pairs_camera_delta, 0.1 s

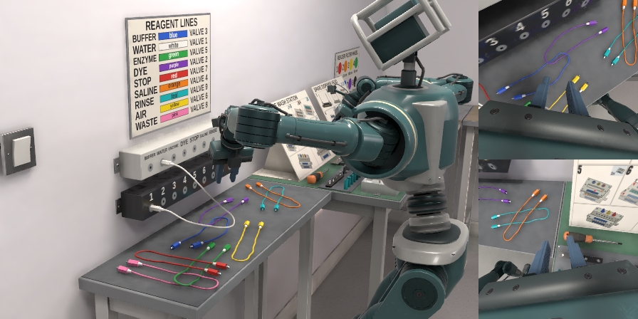R 301 -88 2132, -58 76 28, 12 -26 96, 30. L -38 49 1703, -16 73 66, 94 -9 33, 31. Base. Camera 1516, 1 -96 -26

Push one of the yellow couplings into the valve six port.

R: position x=+0 y=+0 z=+0 | L: position x=+28 y=+26 z=+30 rotation rx=+2.0 ry=+12.9 rz=+3.3 | base forward=+0 left=+0 turn_left=+0.0
